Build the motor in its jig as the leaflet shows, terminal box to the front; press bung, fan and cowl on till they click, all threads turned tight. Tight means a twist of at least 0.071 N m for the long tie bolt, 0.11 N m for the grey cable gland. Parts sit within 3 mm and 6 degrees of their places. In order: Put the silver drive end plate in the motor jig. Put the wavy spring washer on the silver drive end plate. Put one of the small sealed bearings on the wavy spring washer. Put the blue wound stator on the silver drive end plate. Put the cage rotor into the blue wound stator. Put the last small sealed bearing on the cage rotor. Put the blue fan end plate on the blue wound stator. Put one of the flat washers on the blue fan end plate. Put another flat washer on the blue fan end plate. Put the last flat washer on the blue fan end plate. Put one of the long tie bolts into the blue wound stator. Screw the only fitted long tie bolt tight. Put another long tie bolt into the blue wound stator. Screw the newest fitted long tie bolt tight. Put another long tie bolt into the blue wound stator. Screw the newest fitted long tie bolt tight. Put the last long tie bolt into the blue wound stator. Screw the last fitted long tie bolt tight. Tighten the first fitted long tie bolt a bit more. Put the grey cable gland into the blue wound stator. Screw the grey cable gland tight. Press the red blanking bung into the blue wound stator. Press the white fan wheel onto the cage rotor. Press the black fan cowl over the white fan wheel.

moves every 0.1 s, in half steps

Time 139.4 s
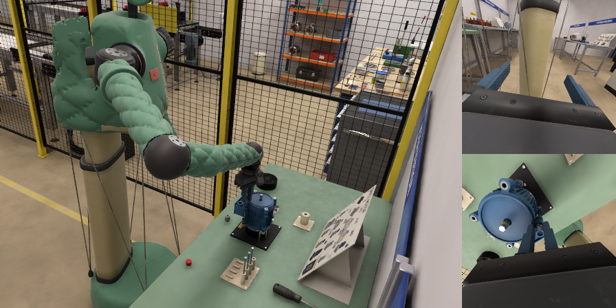C528 R529712550500600500428500431018e464612452 L395758717449496414415511551110e367653799

R496498499500386500500e515476505
R499498497500388500500
R499496497500388500500
R498498499500384500500
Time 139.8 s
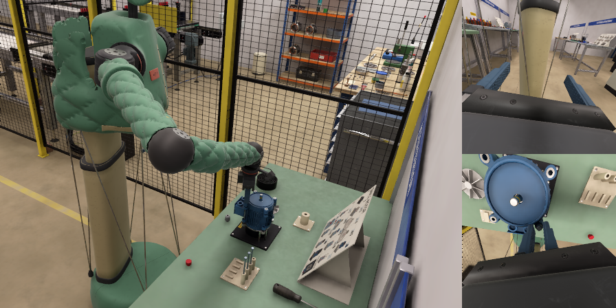C528 R530712550500600500503500400018e466607452 L395758717449496414415511551110e367653799

R496498499500388500500e517478507
R498498499500406500500
R498498499500452500500
R498498499500484500482
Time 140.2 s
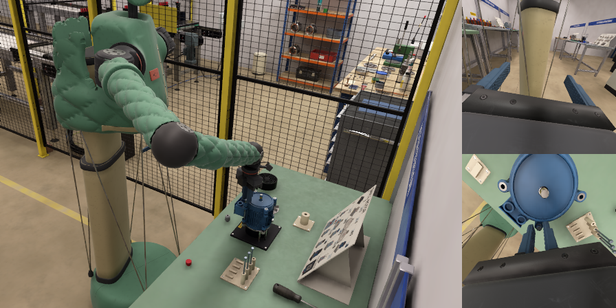C528 R529712550500600500561500421018e468604453 L395758717449496414415511551110e367653799

R497498497
R497498497500522500500
R497498497500566500500
R496498499500600500500e492520498
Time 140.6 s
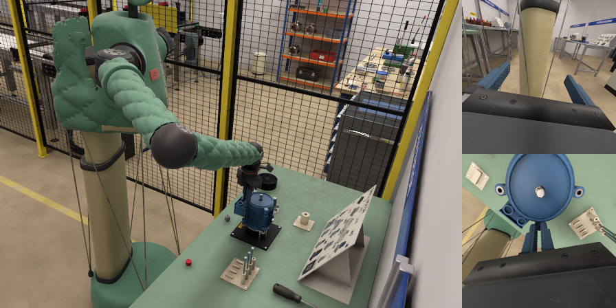C528 R529712550500600500544500410009e468605453 L395758717449496414415511551110e367653799

R498498499500614500500
R498498499500612500500
R498498499500614500500e496520501
R498498499500612500500
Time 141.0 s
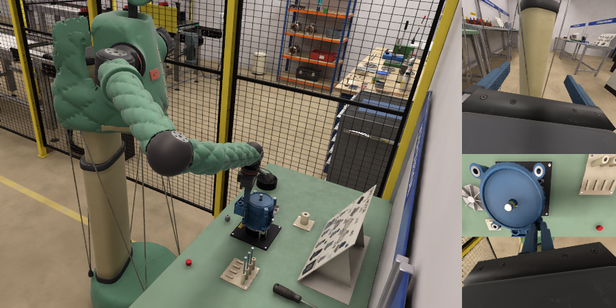C528 R529712549500600500464500407009e465610452 L395758717449497414415511551110e367653799

R498498499500614500500
R498498499500616500500
R498498499500614500500e494520500
R498498499501614498500
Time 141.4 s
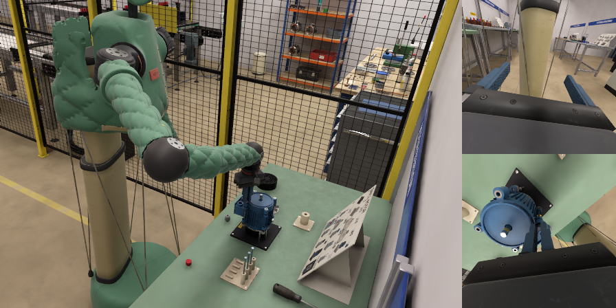C528 R529713549500600500407500464009e463615451 L395758717449497414415511551110e367653799

R498498499501614498500
R498498499500614500500e493524502
R498498499500614500500
R500498500500612500500e497520503
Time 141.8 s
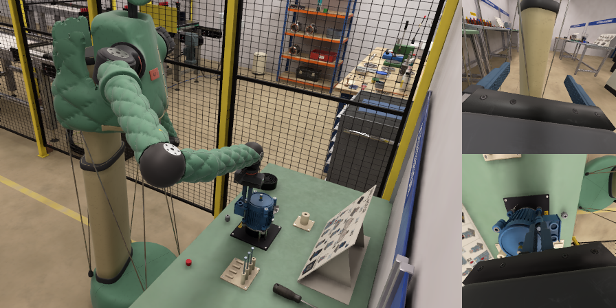C528 R529713549500600500410500544009e461619451 L395758717449496414414511551110e367653799

R500498500500616500500
R500498500498614499500
R500498500499614497500e493520502
R500498500499616497500
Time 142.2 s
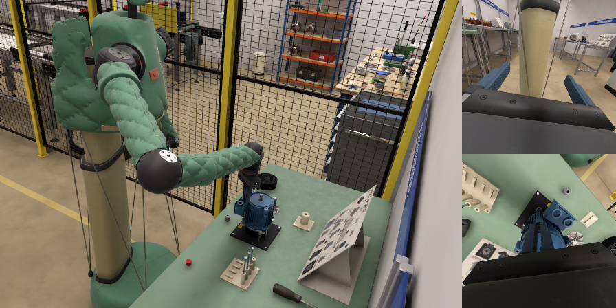C528 R529713549499600500472500596009e459624451 L395758717449497414415511551110e368653799

R500498500501614498500
R500498500500614500500e493522502
R501498498500614500500
R501498498500614500500
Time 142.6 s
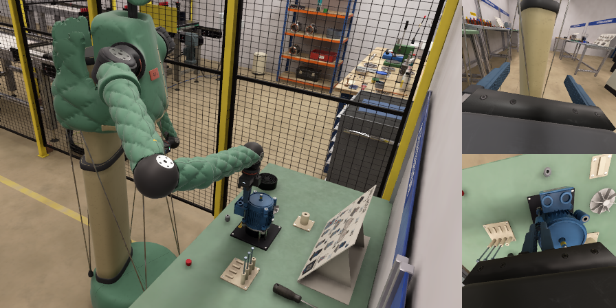C528 R529713550499600500551500586009e456628451 L395758717449496414415511551110e367653799

R501498498499616497500e492522504
R501498498498612499500
R501498498498600499500
R499498497501558498500
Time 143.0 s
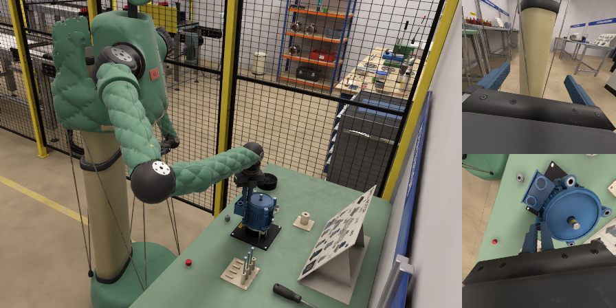C528 R529713550499600500598501522009e454633452 L395758717449496414415511551110e367653799

R499498497501520498500
hold
hold
R499498497500498500510
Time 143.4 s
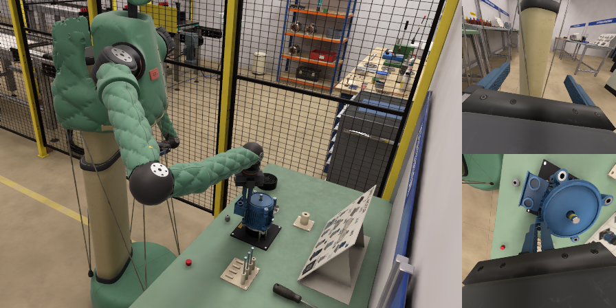C528 R529713550500600501599500513009e453634452 L395758717449496414415511551110e368653799

R499498497500490500509
R499498497498452499500e512488502
R499498497498410499500
R498498499500390500500e515476499
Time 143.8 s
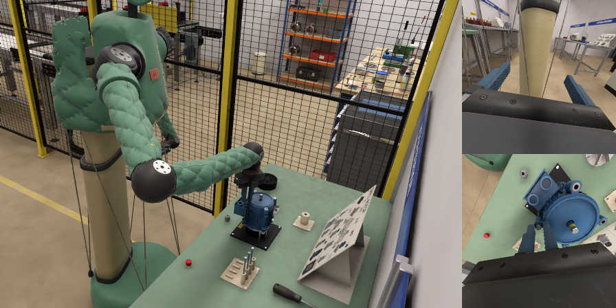C528 R529713549500600500584501554018e455631452 L395758717449496414415511551110e368653799

R496498499502386501500
R496496499500388500500
R496496499500386500500e515478501
R498496499500386500500
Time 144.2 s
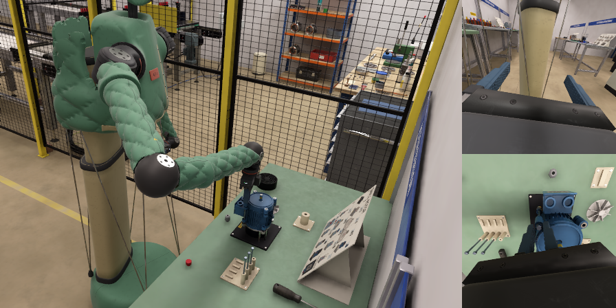C528 R529712549500600499517501599018e457627451 L395758717449496414414511551110e367653799

R498498499502388501500
R498498499502388501500e513478500
R499498497500384500500
R498496499501388498500
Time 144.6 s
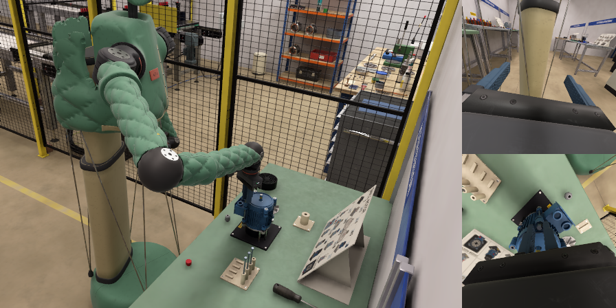C528 R530713550500600499439500579018e460622451 L395758717449496414415511551110e367653799

R498498499500388500500e514480502
R496498499500386500500
R498496499500386500500e514478502
R498498499502386501500
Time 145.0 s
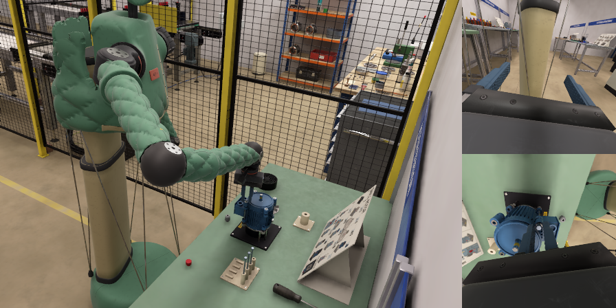C528 R529712550500600499400500508018e461618451 L395758717449496414415511551110e367653799

R499498497502388501500e514474502
R497498497500388500500
R498496499500388500500
R498498499500388500500
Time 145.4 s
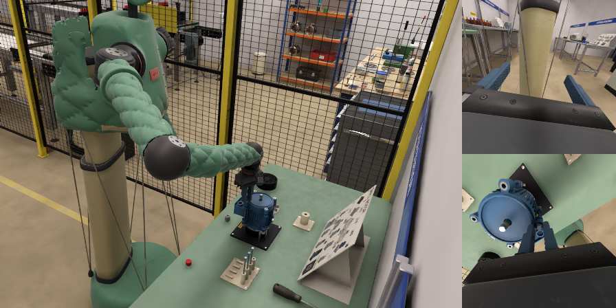C528 R529712550500600500426500432018e464613452 L395758717449496414414511551110e367653799

R498498499500388500500e517476506
R498498499500386500500
R499496497500386500500
R497498497500386500500e511480504
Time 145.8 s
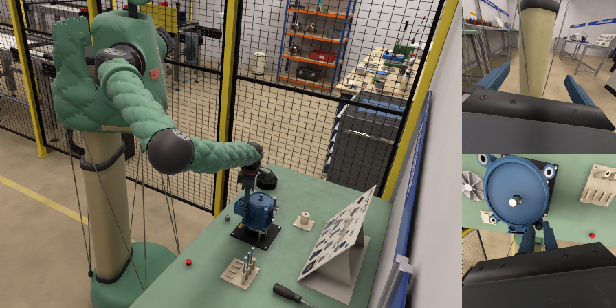C528 R530713550500600500501500400018e466609452 L395758717449496414415511551110e367653799

R496496499500384500500
R496498499500390500500e517478507
R498498499500424500500
R498498499500466500482
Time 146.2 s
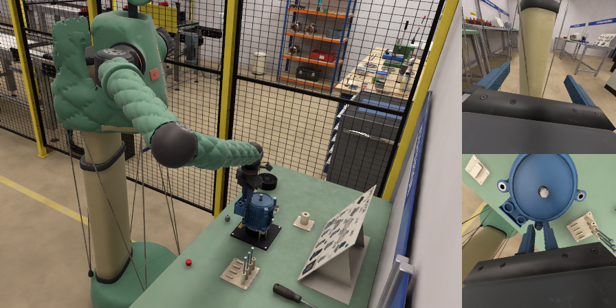C528 R529712550500600500561500421018e468604453 L395758717449496414415511551110e367653799

hold
R497498497500502500500
R499498497500538500500
R498498499500582500500
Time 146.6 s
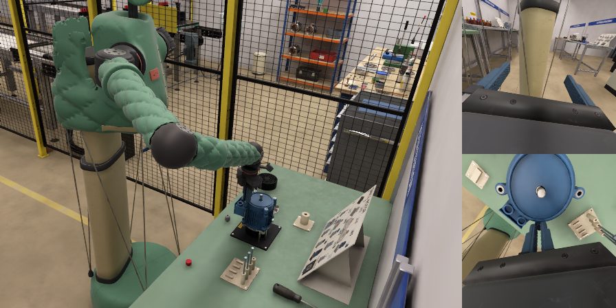C528 R529712550500600500546500411009e468605453 L395758717449496414415511551110e367653799

R498498499500608500500e492522498
R498498499500614500500
R498498499500614500500e496520501
R498498499500612500500
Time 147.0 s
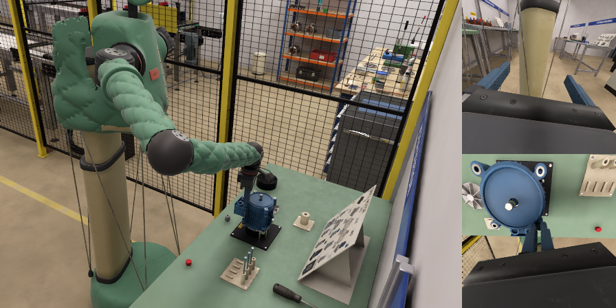C528 R529712549500600500466500406009e466609452 L395758717449497414415511551110e367653799

R498498499500614500500
R498498499500614500500e492524499
R498498499501614498500
R498498499501614498500e492520499
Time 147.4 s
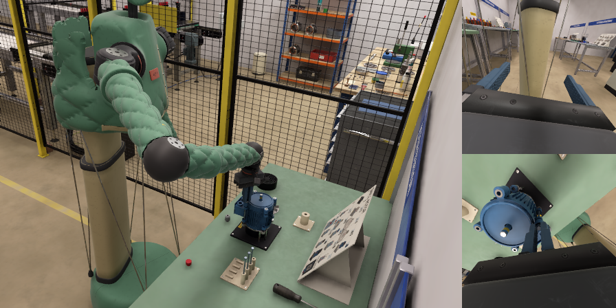C528 R529713549500600500407500462009e463614451 L395758717449497414415511551110e367653799

R498498499500612500500
R498500499500612500500
R498500499500616500500e495522503
R500498500501614498500
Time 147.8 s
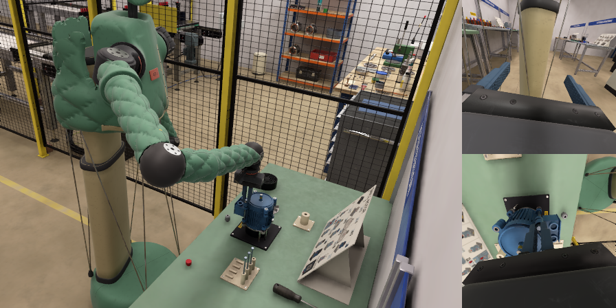C528 R529713549499600500410500543009e461618451 L395758717449497414415511551110e367653799

R500498500501612498500
R500498500498614499500e493524502
R500498500498612499500
R500500500501612498500e493520502
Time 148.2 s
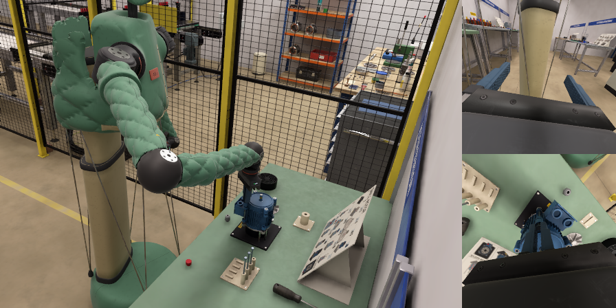C528 R529713549499600500469500595009e459623451 L395758717449497414415511551110e367653799

R500500500501614498500
R500500500499616497500
R500498500498616499500e493522502
R501498498500614500500
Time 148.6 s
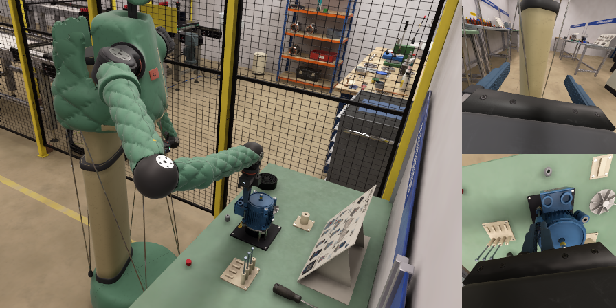C528 R529713550499600500551501586009e457628451 L395758717449497414415511551110e368653799

R501498498500614500500
R501500498501614498500e492522504
R501500498499614497500
R499500497498584499500
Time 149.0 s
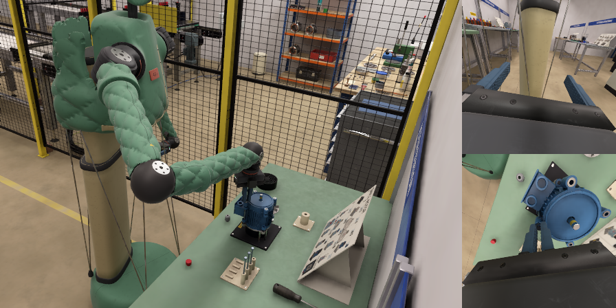C528 R529713550500600500597500523009e454632452 L395758717449496414415511551110e367653799

R499498497500542500500
hold
hold
R499498497500498500510
